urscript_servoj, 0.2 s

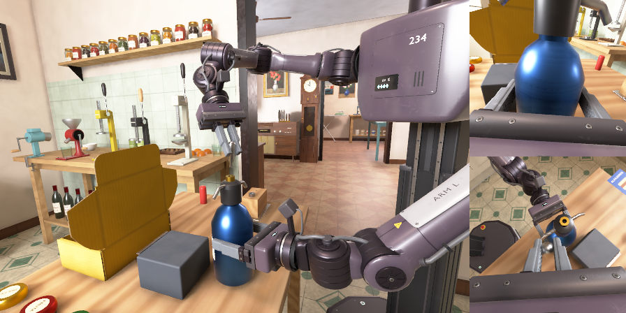R joints 103 41 -108 81 -55 37 50, 579 -120 1037, -1 58 -82, 100 1 0, 16. L joints 56 17 -112 51 36 27 -101, 614 -65 858, 41 -91 -8, -91 -42 0, 90. Torso joints 761. Base. Camera 824 367 1126, -45 -87 -19, -89 46 -4
servoj([1.8033, 0.7129, -1.8931, 1.4091, -0.9632, 0.6491, 0.8719]) # right
rq_move(217) # right
servoj([0.9724, 0.3027, -1.9503, 0.8869, 0.6233, 0.4764, -1.7586]) # left
rq_move(47) # left
set_torso([0.761])
set_base([0.000, 0.000, 0.0000])

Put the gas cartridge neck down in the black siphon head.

servoj([1.8076, 0.5422, -1.9078, 1.2784, -0.9435, 0.6605, 0.9297]) # right
rq_move(255) # right
servoj([0.9758, 0.3030, -1.9534, 0.8904, 0.6194, 0.4719, -1.7608]) # left
rq_move(70) # left
set_base([0.000, 0.000, -0.0001])
